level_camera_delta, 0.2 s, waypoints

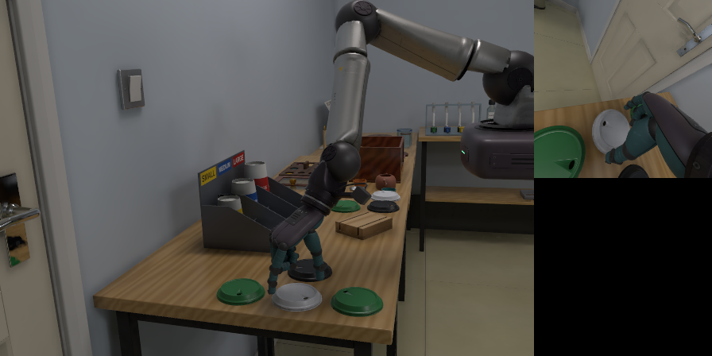R 35 390 830, 0 100 0, -89 0 -45, 61, tips 15 -5 124, 15 98 125, 6 43 74, -10 40 66, -21 39 60. Base. Camera 427, -1 22 97, 100 5 0

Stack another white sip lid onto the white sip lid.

R500518500500500500501t500500500i500501500m500500500r500500499l500500500 B500500500
